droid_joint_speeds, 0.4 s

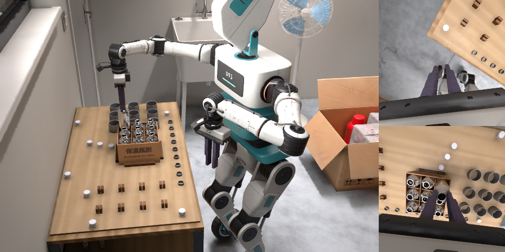R joints 93 47 -79 83 90 -103 55, 522 -301 237, -1 0 -100, -34 -94 0, 27. L joints 90 60 -79 125 96 -99 86, 363 239 206, 0 0 -100, 36 -93 0, 20. Torso joints 349. Base. Camera 1030 1347 1145, -39 -76 -51, -89 46 0

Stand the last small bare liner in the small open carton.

[-0.19, 0.05, -0.12, 0.07, -0.09, 0.27, 0.00, 0.82, 0.00, 0.00, 0.00, 0.00, 0.00, 0.00, 0.00, 0.85, 0.001, 0.000, 0.000, 0.000]
